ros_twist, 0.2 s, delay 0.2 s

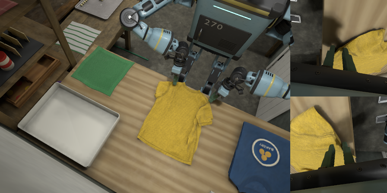R 323 -108 35, 32 15 -94, -95 0 -32, 20. L 327 120 32, 32 -24 -92, 94 -1 33, 20. Base. Camera 961 -24 991, -43 -18 -89, -47 88 4

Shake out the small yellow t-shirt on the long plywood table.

right_twist: {linear: {x: 0.007, y: -0.048, z: 0.062}, angular: {x: -0.04, y: 0.25, z: -0.11}}
right_gripper: {position: 0.024}
left_twist: {linear: {x: 0.019, y: 0.041, z: 0.065}, angular: {x: 0.10, y: 0.24, z: 0.02}}
left_gripper: {position: 0.027}
cmd_vel: {linear: {x: 0.000, y: 0.000}, angular: {z: 0.00}}
